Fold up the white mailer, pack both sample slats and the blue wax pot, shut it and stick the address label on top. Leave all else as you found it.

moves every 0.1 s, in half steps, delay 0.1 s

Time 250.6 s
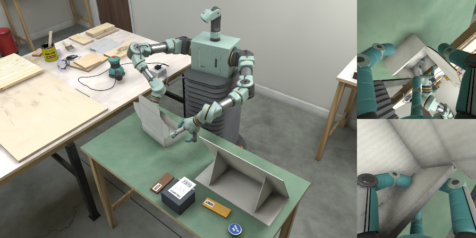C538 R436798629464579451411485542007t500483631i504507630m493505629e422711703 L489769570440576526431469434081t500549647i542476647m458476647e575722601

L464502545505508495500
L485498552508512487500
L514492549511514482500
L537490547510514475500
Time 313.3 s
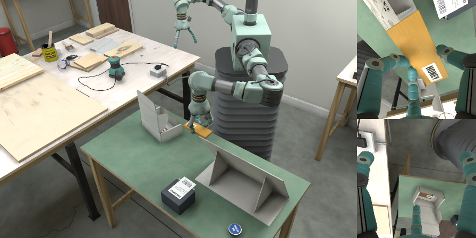C538 R496708726500600500545500411142t500418647i571541647m429541647e537653783 L511721530500600500434500425039t500544646i512485642m489485641e577667507

L455496632500508500500
L453496632500508500500
L453498632500508500500e353550542
L453498634502508500500
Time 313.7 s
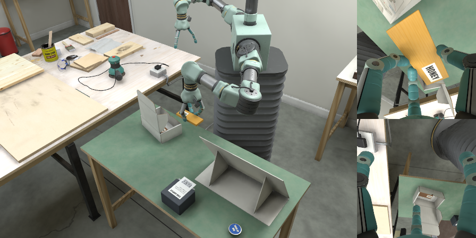C538 R496708726500600500545500411142t500418647i571541647m429541647e538653783 L502721552500600500430500428039t500544646i512485642m489485642e556676509

L455496632500508500500
L455496632500508500500
L455496632500508500500e367516581
L453496632502508500500e375504588
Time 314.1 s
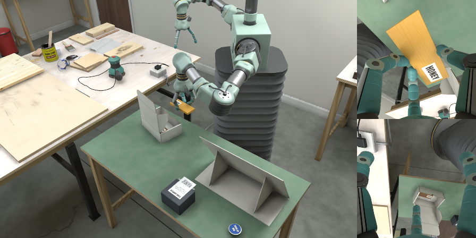C538 R496708726500600500545500411142t500418647i571541647m429541647e538653783 L494721574500600500427500432039t500544646i512485642m489485642e532682519

L453496632502508502500e385494594
L453496630502508502500e394488600
L455500630500508502500
L456506624500508500500
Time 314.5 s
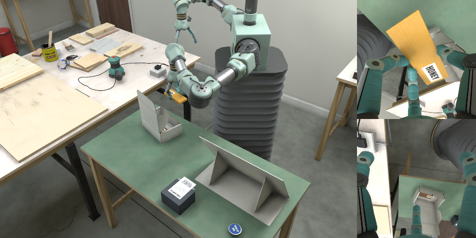C538 R496708726500600500545500411142t500418647i571541647m429541647e538653783 L486721597500600500424500435039t500544646i512485642m489485642e512682535

L463534609
L469562588502506500500
L476596567
L481614554502504502500
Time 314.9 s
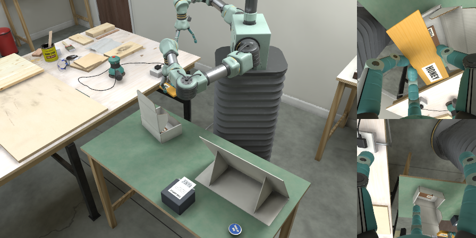C538 R496708726500600500545500411142t500418647i571541647m429541647e538653783 L479726617501600500421500438039t500544646i512485642m489485642e499684552

L484624548
L486626546502504502500e496574546
L486626548e496564546
L482626546e496554548
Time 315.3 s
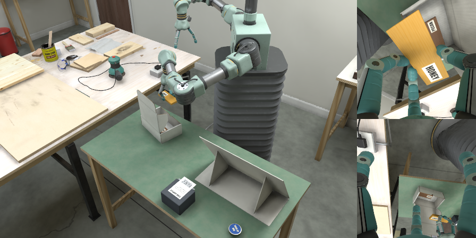C538 R496708726500600500545500411142t500418647i571541647m429541647e538653783 L475746626500600500420500440039t500544646i512485642m489485642e498697560

L475620538500502500500e498552546
L461610524
L443596498500502502500
L429586478
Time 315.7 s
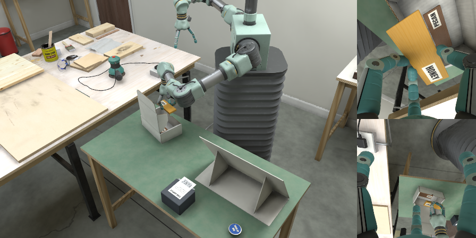C538 R496708726500600500545500411142t500418647i571541647m429541647e538653783 L471767633501600500419501441039t500544646i512485642m489485642e497706568

L434582469
L452588472
L475588481
L490582490t500468489i504519496m494520497
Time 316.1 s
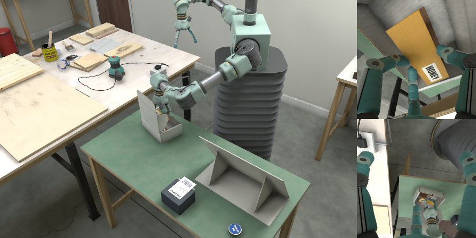C538 R496708726500600500545500411142t500418647i571541647m429541647e538653783 L460782629500600500419500441039t500544646i512485642m489485642e499713572

L499562494t500489498i500504499m499505499
L502540498t500501500i501500500m499500500
L502520498t500502500i502499500m498499500
Lt500503500i504499501m497499501
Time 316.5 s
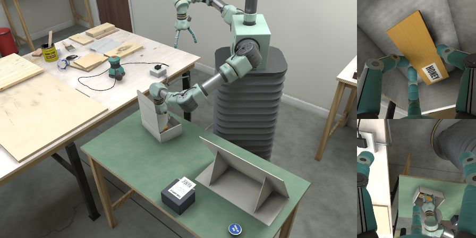C538 R496708726500600500545500411142t500418647i571541647m429541647e538653783 L458795628500600500419500442040t500545646i512484642m489484641e501719575

Lt500503500i505498501m496498501
Lt500511500i525490503m475490503
Lt500512500i527491504m472491504
Lt500506500i523493503
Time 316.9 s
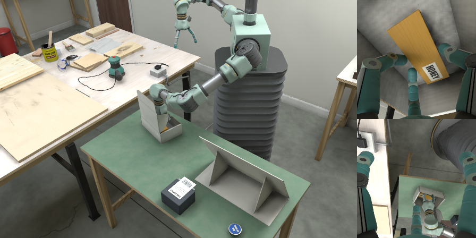C538 R496708726500600500545500411142t500418647i571541647m429541647e538653783 L458796628500600500419500441053t500551646i519481643m483481643e501720575

Lt500499500m487498501
Lt500494500i505500500
L502492498t500493500m497500500
L502484498
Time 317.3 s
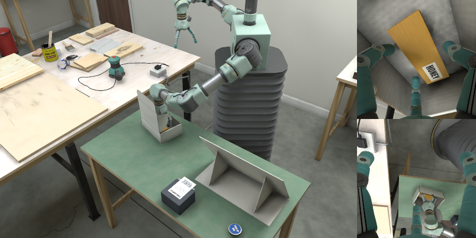C538 R496708726500600500545500411142t500418647i571541647m429541647e538653783 L458796628500600500419500441086t500557646i541475646m459475646e501720575

L502464498
L504442499
L511416504
L524398512
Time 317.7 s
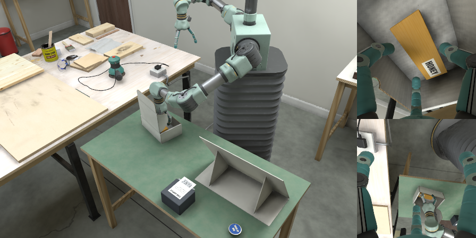C538 R496708726500600500545500411142t500418647i571541647m429541647e538653783 L458791628500600500419500441084t500551646i543475646m458475646e501717573

L546394526
L561402535
L552432529
L530464515
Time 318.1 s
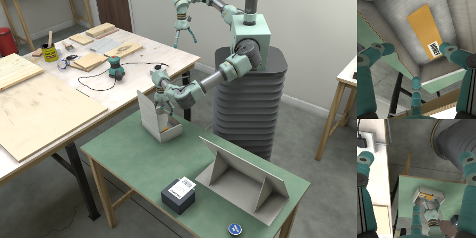C538 R496708726500600500545500411142t500418647i571541647m429541647e538653783 L464775632499600500419499441084t500551646i543475646m457475646e498709570

hold
hold
hold
hold
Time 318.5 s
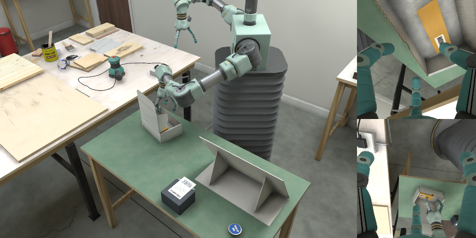C538 R496708726500600500545500411142t500418647i571541647m429541647e538653783 L468771634499600500419499441084t500551646i543475646m457475646e497707570

hold
hold
L503498496
L503498494
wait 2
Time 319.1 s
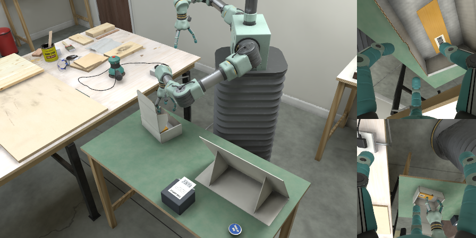C538 R496708726500600500545500411142t500418647i571541647m429541647e538653783 L468771634500600500419500441084t500551646i543475646m457475646e497707570

hold
L507456483t500503500i504498500m496498500
L510414467
L512378453
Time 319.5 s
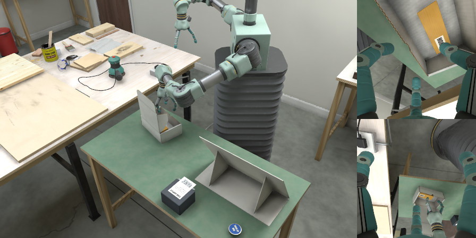C538 R496708726500600500545500411142t500418647i571541647m429541647e538653783 L468768633500600500419500441087t500552646i544475646m456474646e497707569

L517372450
L517372450500498498500
L517372450
L517372450
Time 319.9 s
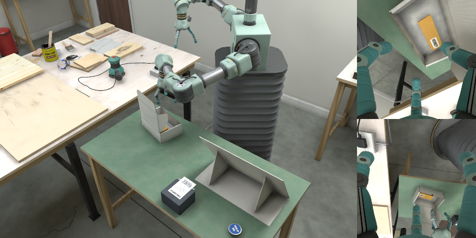C538 R496708726500600500545500411142t500418647i571541647m429541647e538653783 L470749626499600500419499441091t500553646i546473646m454473646e496694560

L517376448
L521390439e520436453
L523410425500498500500
L528440405
